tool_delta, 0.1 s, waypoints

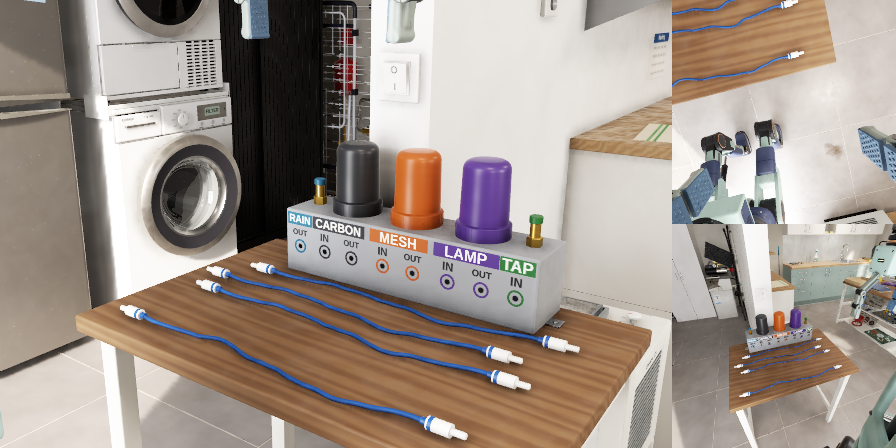R -11 25 612, 0 100 0, 81 0 -58, 138. Base. Camera 1209, 0 29 96, 100 0 0

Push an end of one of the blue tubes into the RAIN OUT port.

hold
